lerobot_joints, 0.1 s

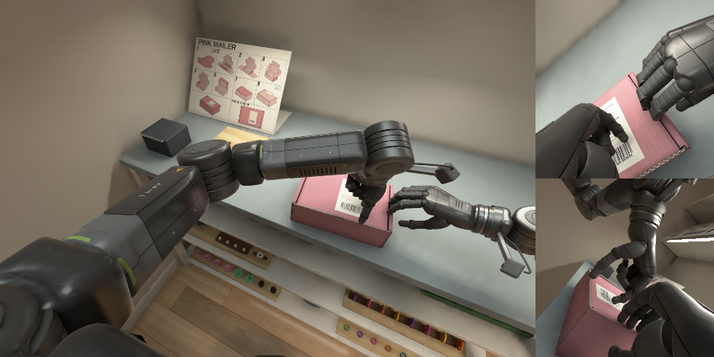R joints 53 45 -60 76 141 -55 -87, 513 -124 935, 11 62 -78, 12 77 63, 31, tips 15 24 124, 21 70 126, 4 70 126, -12 70 122, -27 72 109. L joints 75 9 -74 87 50 -96 72, 485 -40 957, -24 -1 -97, -97 -2 24, 35, tips 15 -10 124, 16 -75 125, 6 -43 74, -10 -40 66, -21 -39 60. Torso joints 319. Base. Head 23 44. Camera 77 30 1413, 65 28 -71, 38 -92 -1
{"right_j1.pos": 53.2, "right_j2.pos": 44.6, "right_j3.pos": -59.9, "right_j4.pos": 76.3, "right_j5.pos": 140.6, "right_j6.pos": -54.8, "right_j7.pos": -86.6, "right_grip.pos": 32, "right_thumb_x.pos": 15.0, "right_thumb_y.pos": 24.2, "right_thumb_z.pos": 124.2, "right_index_x.pos": 21.0, "right_index_y.pos": 69.5, "right_index_z.pos": 125.6, "right_middle_x.pos": 3.9, "right_middle_y.pos": 69.9, "right_middle_z.pos": 125.6, "right_ring_x.pos": -12.3, "right_ring_y.pos": 69.8, "right_ring_z.pos": 121.6, "right_little_x.pos": -27.3, "right_little_y.pos": 71.9, "right_little_z.pos": 109.3, "left_j1.pos": 74.8, "left_j2.pos": 9.0, "left_j3.pos": -73.6, "left_j4.pos": 87.5, "left_j5.pos": 50.3, "left_j6.pos": -95.7, "left_j7.pos": 71.7, "left_grip.pos": 36, "left_thumb_x.pos": 14.8, "left_thumb_y.pos": -9.7, "left_thumb_z.pos": 124.5, "left_index_x.pos": 16.2, "left_index_y.pos": -75.2, "left_index_z.pos": 125.2, "left_middle_x.pos": 6.1, "left_middle_y.pos": -43.2, "left_middle_z.pos": 74.3, "left_ring_x.pos": -10.0, "left_ring_y.pos": -40.2, "left_ring_z.pos": 66.3, "left_little_x.pos": -21.5, "left_little_y.pos": -39.2, "left_little_z.pos": 59.6, "t1.pos": 319.1, "forward.pos": 0.0, "left.pos": 0.0, "turn_left.pos": 0.0, "pan.pos": 22.6, "tilt.pos": 44.1}

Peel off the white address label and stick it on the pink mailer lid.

{"right_j1.pos": 53.2, "right_j2.pos": 44.4, "right_j3.pos": -60.5, "right_j4.pos": 75.8, "right_j5.pos": 140.0, "right_j6.pos": -54.9, "right_j7.pos": -86.4, "right_grip.pos": 28, "right_thumb_x.pos": 15.1, "right_thumb_y.pos": 24.2, "right_thumb_z.pos": 124.2, "right_index_x.pos": 20.9, "right_index_y.pos": 67.1, "right_index_z.pos": 125.4, "right_middle_x.pos": 4.0, "right_middle_y.pos": 64.3, "right_middle_z.pos": 124.8, "right_ring_x.pos": -12.3, "right_ring_y.pos": 69.8, "right_ring_z.pos": 121.7, "right_little_x.pos": -27.4, "right_little_y.pos": 72.2, "right_little_z.pos": 109.3, "left_j1.pos": 75.7, "left_j2.pos": 7.2, "left_j3.pos": -73.1, "left_j4.pos": 80.2, "left_j5.pos": 50.4, "left_j6.pos": -92.8, "left_j7.pos": 67.1, "left_grip.pos": 41, "left_thumb_x.pos": 14.9, "left_thumb_y.pos": -9.6, "left_thumb_z.pos": 124.5, "left_index_x.pos": 15.2, "left_index_y.pos": -85.2, "left_index_z.pos": 125.2, "left_middle_x.pos": 6.0, "left_middle_y.pos": -43.3, "left_middle_z.pos": 73.8, "left_ring_x.pos": -9.6, "left_ring_y.pos": -40.3, "left_ring_z.pos": 66.4, "left_little_x.pos": -21.1, "left_little_y.pos": -39.2, "left_little_z.pos": 59.2, "t1.pos": 318.7, "forward.pos": 0.1, "left.pos": 0.0, "turn_left.pos": 0.0, "pan.pos": 22.7, "tilt.pos": 44.1}
